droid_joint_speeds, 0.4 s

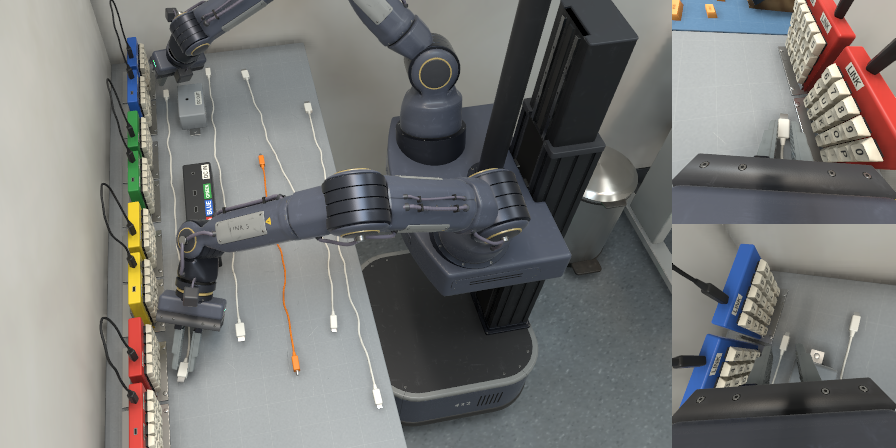R joints 9 41 5 76 -64 51 -81, 633 -386 68, 33 -44 -84, -92 -36 -18, 31. L joints 5 55 12 74 -86 67 -56, 648 329 23, 30 65 -70, 95 -29 13, 16. Torso joints 440. Base. Camera 493 912 1123, -12 -60 -79, -98 19 0

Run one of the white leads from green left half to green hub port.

[-0.25, 0.02, 0.05, -0.13, 0.14, 0.46, -0.03, 0.81, 0.17, -0.05, -0.04, -0.21, 0.24, 0.23, -0.18, 1.00, 0.002, 0.000, 0.000, 0.000]
